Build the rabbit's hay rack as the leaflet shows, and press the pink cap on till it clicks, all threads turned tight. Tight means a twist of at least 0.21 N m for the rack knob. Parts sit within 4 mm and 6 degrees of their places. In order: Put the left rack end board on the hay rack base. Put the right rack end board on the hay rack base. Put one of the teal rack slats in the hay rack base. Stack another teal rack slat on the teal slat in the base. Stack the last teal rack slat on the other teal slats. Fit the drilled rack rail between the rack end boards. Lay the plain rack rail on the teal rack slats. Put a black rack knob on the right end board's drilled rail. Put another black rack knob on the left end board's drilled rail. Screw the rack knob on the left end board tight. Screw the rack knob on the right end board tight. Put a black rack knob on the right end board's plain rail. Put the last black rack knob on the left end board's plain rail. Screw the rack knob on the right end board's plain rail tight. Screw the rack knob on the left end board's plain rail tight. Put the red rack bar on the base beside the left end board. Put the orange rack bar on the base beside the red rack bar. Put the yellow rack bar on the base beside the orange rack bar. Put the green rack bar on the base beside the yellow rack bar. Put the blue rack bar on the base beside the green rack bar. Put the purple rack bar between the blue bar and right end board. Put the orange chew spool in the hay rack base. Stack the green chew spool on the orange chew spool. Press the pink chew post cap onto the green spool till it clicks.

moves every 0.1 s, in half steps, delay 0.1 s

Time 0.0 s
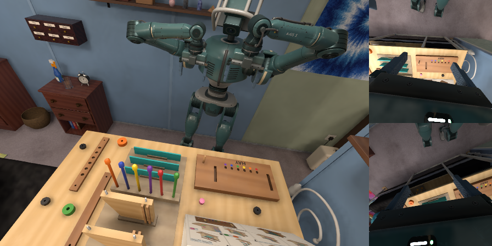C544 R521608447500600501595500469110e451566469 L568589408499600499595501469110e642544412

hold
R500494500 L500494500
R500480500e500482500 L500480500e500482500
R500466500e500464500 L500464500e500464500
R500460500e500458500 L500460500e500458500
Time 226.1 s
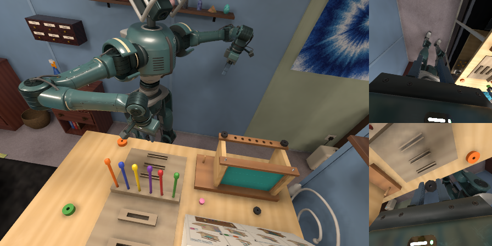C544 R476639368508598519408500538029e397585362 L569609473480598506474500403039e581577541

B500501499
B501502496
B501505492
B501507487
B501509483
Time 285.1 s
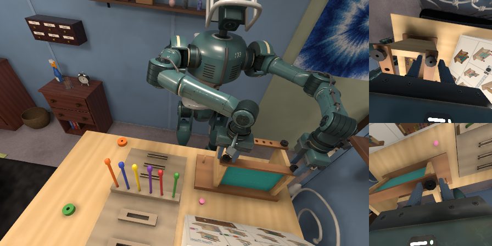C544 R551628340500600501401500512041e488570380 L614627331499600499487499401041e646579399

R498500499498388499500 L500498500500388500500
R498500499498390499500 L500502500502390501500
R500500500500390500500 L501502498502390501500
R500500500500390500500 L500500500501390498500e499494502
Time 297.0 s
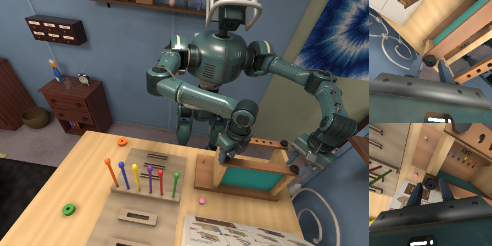C544 R551629339501600500587499549041e487577379 L614628331499600499452500588041e646577399

hold
hold
hold
hold
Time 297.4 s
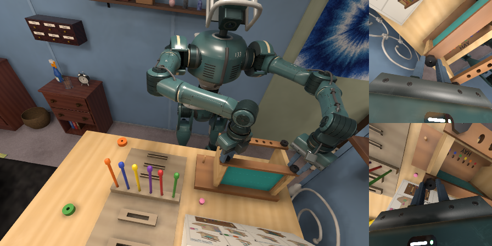C544 R551629340501600501587499549027e487577379 L614628331499600499452501587027e646577399

hold
R500500500500512500500 L500500500500514500500
R500500500500534500500 L500500500500536500500
R500500500500560500500 L500500500500564500500
R500500500502586501500 L499500502500590500500e498496499
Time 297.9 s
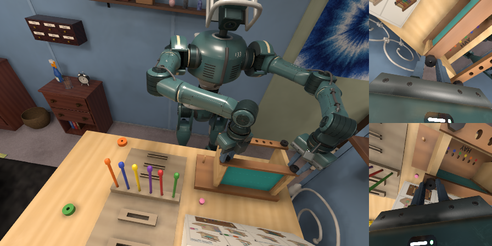C544 R551629340501600500592499539027e487577379 L614628331499600499463501593027e646578399

R500500500502600501500e504488501 L499500502500606500500
R498500499500606500500 L499500502500612500500
R498500499500604500500 L499500502498610499500
R498500499500606500500 L499500502498612499500
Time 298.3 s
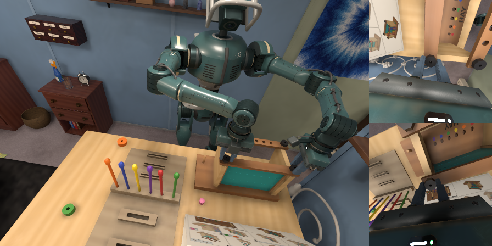C544 R551629340500600500595500468027e487575379 L614628331499600499537501593027e646578399

R498500499500606500500 L499498502500612500500e500500500
R498500499502606501500 L500498503500612500500
R498500499502606501500 L500498503500612500500
R497500500500606500500 L500498503500612500500e500496500
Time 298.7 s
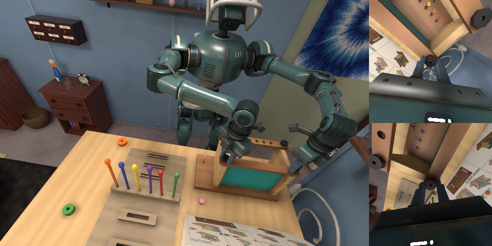C544 R551629340500600500542500409027e487574379 L614628331499600499594501533027e646578399

R497500500500604500500 L500498503500610500500
R497500500503604500500 L500498503500610500500
R498500499503606500500 L502498501500612500500
R498500499502606501500e502488501 L502498501498612499500e500498503
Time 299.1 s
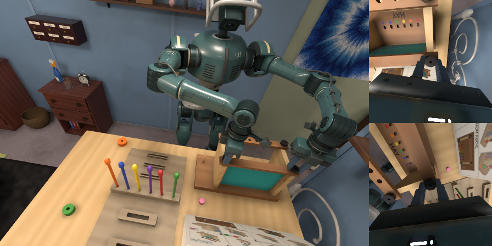C544 R551629340500600501464501407027e487573380 L614628331499600500587500450027e645579399

R497498500500606500500 L502498501497598500500
R499498502500606500500 L502498501500576500500
R500498500502594501500 L502498501500552500500
R500498500502572501500
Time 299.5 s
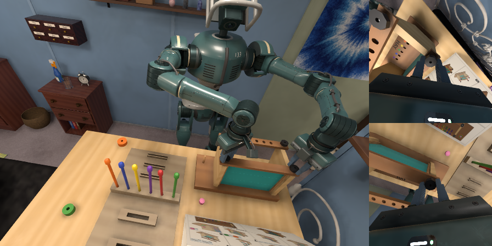C544 R551629340500600501408501462027e487571380 L614628331499600499532500405027e646579399

R500498500500550500500 L502498501500508500500
hold
R499500502500508500500
hold
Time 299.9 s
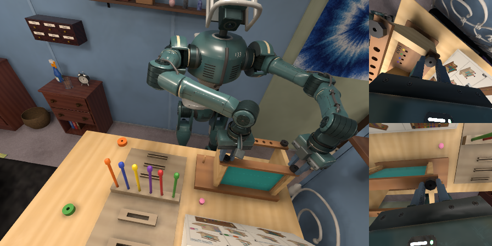C544 R551629340500600501400500496028e488571380 L614628331499600500524500403027e646579399

hold
R500500500500502500511 L502498501498504499512
hold
L500498500500502500500
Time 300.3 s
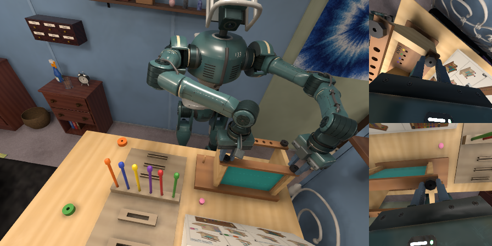C544 R551629340500600501400500497028e488571380 L614628331499600499523499403029e646579399

R500500500
R500494500 L500494500
R500482500 L500484500
R499468502501506498500 L500468503
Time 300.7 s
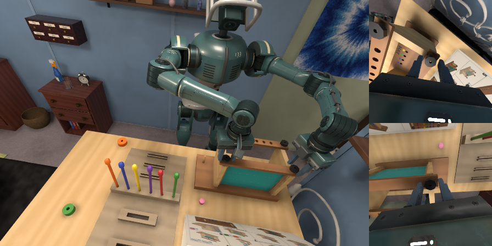C544 R551628340500600501400500498039e488571380 L614627331499600499522500402039e646579399

R497456500502514497500 L502456504
R485454496505528494500 L505454514
R465456493507548491500 L512456530499500504500e532478520
R444462487510560487500 L522464553499500507500e560482540
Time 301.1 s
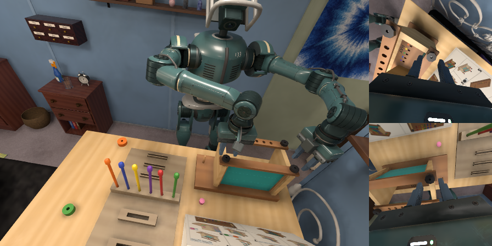C544 R549620339503600503401503510039e486567381 L615618333499600499522499402039e647575400

R428470484511568486500 L530470575498500509500
R416478480510570487500 L535478588500500510500
R409484477509570489500 L538484594500500510500
R406490474510572490500e435498528 L540490595500500510500
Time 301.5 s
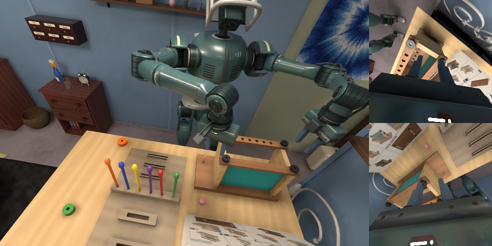C544 R534613336515599506418509557039e472566385 L621611348493600497522499402039e662573411

R404496476512570491500 L538494594501500508500
R401500473511570493500 L538496594499500507500
R403504475509570495500 L538500594499500507500e552510589
R406508474510568497500 L539500596501500508500e546510594
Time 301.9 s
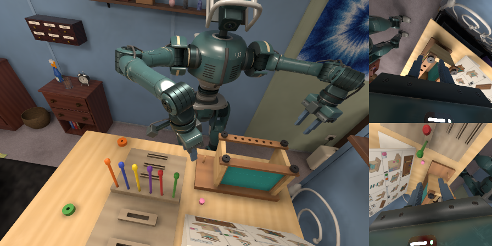C544 R513611330524597503461507592039e459567391 L629610368487599496522499402039e678577429

R414508476510562497500 L540500595501500508500e539514599
R432508483507548498500 L539500589501500506500
R454506487504532501500 L535500581501500506500
R475504493502518501500 L528500565
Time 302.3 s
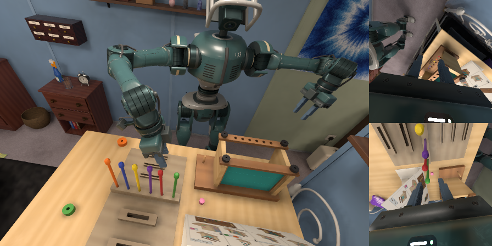C544 R494613325527596497507501600039e451568395 L638610389482598495522499403039e686579451

L519500543
R498500499 L510500523
L504500508
hold
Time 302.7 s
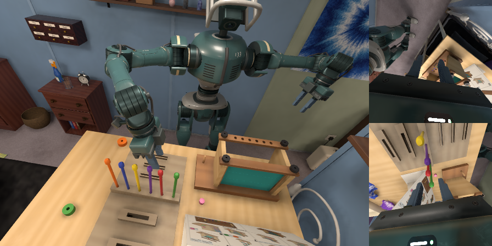C544 R491613324526596496515500599039e450568396 L642610399480598495523499403039e688582463

hold
hold
hold
R501512498500500500495
R501528496
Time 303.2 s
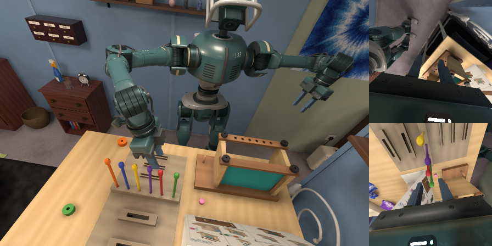C544 R491614324526596496514501599039e450568396 L642610400480598495522500403039e688582463

R502544494503500500500
R505556494
R509556495
R511550496
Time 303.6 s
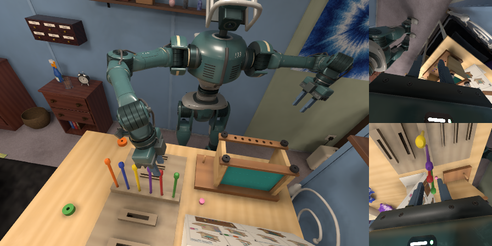C544 R492624323526597497514499599034e451572395 L642610400480598495522500403039e688582463

R510536497
R506524499
R503512500
R500504500
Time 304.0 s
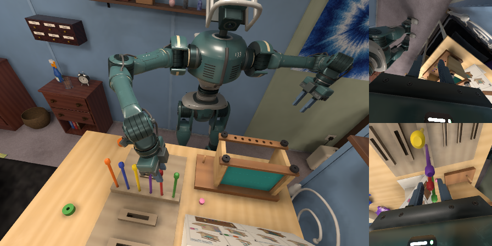C544 R494631322526597497514499599034e451575394 L642610400480598495522500403039e688582463

hold
hold
R500498500500500500466
hold
R500500500
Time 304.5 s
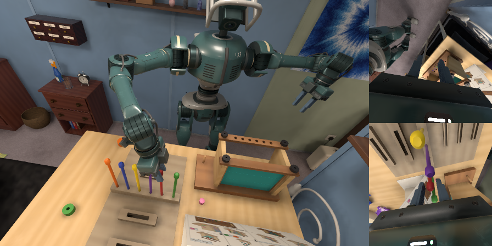C544 R494631322526597497514499599025e451576394 L642610400480598495522500403039e688582463

hold
hold
hold
R500494500
R500482500
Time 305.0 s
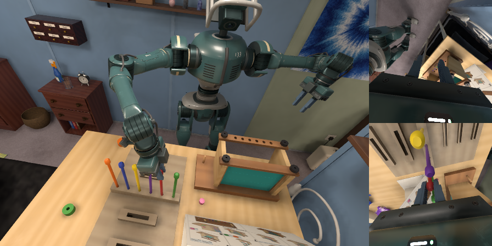C544 R494631322526597497514499599017e451576394 L642610400480598495522500403039e688582463

R500468500
R500456500
R500454500499490502500
R502462504499472502500
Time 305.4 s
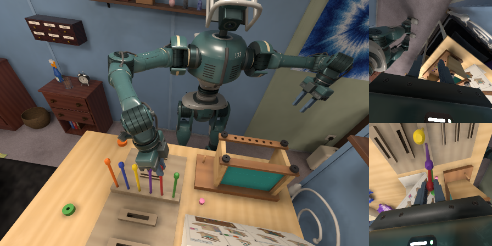C544 R494623322526597497514500599017e452573394 L642610400480598495522500403039e688582463

R504470508497454500500
R504474511496438502500
R506474518496428502500
R510472520496426502500
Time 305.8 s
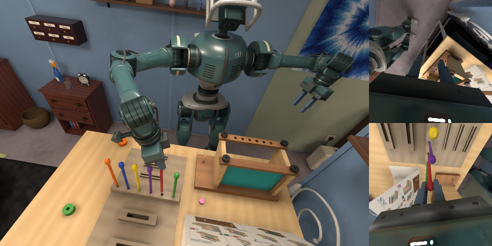C544 R494617324525597505474502597017e455571392 L642610400480598495522500403039e688582463

R510472523495426503500e515480497
R511472524493426505500
R512472527495426506500
R513474528495426506500
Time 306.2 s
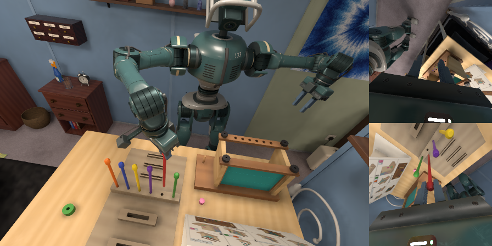C544 R497610330517598513426504567017e458567391 L642610400480598495522500403039e688582463

R513474528495426506500
R515476527495426506500
R516474528495428506500
R516474528495428506500
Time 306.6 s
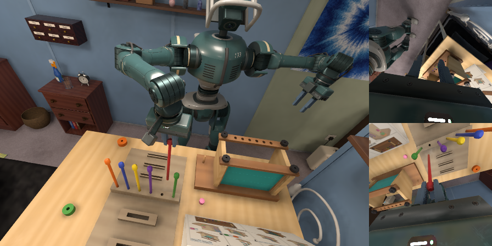C544 R500605336504599515401501517017e460564391 L642610400480598495522500403039e688582463

R519474528495426509500e505466509
R522476527495428509500e507454513
R522474527494426511500e506458515
R522474527494426511500e505468514
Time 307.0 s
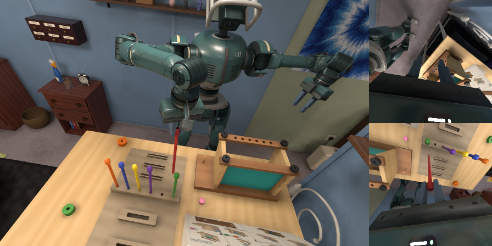C544 R504600341492599510405496468017e461558393 L642610400480598495522500403039e688581463

R525474527494428511500e508462516
R526476525496428512500e506466515
R527476527496428512500e504478511
R529476525496428512500e503482510
